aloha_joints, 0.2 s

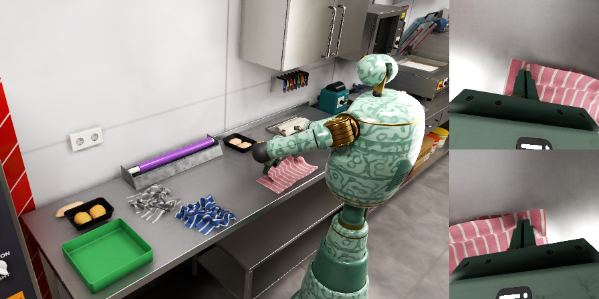R joints 54 30 -84 98 62 -89 -84, 459 -118 61, 37 0 -93, 5 -100 2, 3. L joints 62 35 -95 102 63 -82 106, 447 146 62, 37 0 -93, 6 -100 3, 2. Torso joints 548. Base. Camera -636 1445 1105, 64 -59 -48, -67 -74 3
[1.078, 0.619, -1.658, 1.785, 1.095, -1.423, 1.843, 0.02, 0.947, 0.524, -1.470, 1.707, 1.083, -1.549, -1.471, 0.02, 0.548, 0.000, 0.000, 0.000]

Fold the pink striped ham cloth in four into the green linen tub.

[1.069, 0.607, -1.656, 1.743, 1.083, -1.392, 1.816, 0.00, 0.939, 0.514, -1.471, 1.673, 1.063, -1.515, -1.493, 0.01, 0.548, 0.000, 0.000, 0.000]
